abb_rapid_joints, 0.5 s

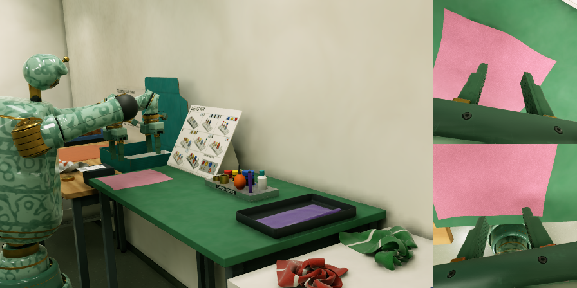R joints 116 -7 -92 92 -110 104 42, 385 115 959, 0 0 -100, 41 -91 0, 49. L joints 102 36 -79 94 133 -125 -54, 544 178 959, 1 0 -100, 42 -91 1, 48. Torso joints 236. Base. Camera 195 -1875 1336, 29 94 -17, 95 -30 -5
T_ROB_R: MoveAbsJ [115.5,-7.1,-92.3,91.7,-109.7,103.7,41.5], vmax, fine, tool0;
T_ROB_R: g_MoveTo 48.6;
T_ROB_L: MoveAbsJ [101.6,36.2,-79.0,94.2,133.3,-124.6,-54.0], vmax, fine, tool0;
T_ROB_L: g_MoveTo 48.5;
Set_torso [236.0];
Set_base [0.0,0.0,0.0];

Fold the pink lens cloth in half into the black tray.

T_ROB_R: MoveAbsJ [110.3,-13.5,-94.7,88.4,-113.8,100.9,55.6], vmax, fine, tool0;
T_ROB_L: MoveAbsJ [94.1,37.6,-76.3,96.7,126.7,-122.6,-64.4], vmax, fine, tool0;
Set_base [-0.1,0.1,0.0];
